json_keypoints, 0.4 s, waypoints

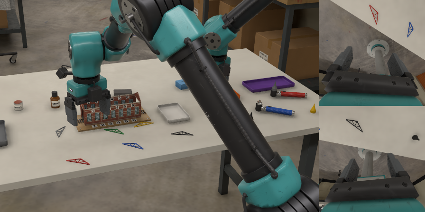R 549 -196 170, -2 4 -100, -3 -100 -3, 74. L 639 218 191, 0 0 -100, -8 -100 0, 91. Camera -307 872 784, 64 -62 -45, -69 -72 1
{"right": {"points": [551.8, -200.5, 290.3, 550.6, -149.2, 172.0, 548.0, -243.4, 168.8]}, "left": {"points": [638.9, 218.0, 311.0, 634.7, 162.4, 191.1, 643.3, 273.1, 190.9]}}

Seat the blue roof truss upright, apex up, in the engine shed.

{"right": {"points": [658.5, -180.1, 285.0, 648.4, -119.3, 179.1, 641.1, -165.8, 164.6]}, "left": {"points": [650.7, 140.2, 250.2, 622.4, 94.7, 130.3, 678.9, 185.6, 130.2]}}
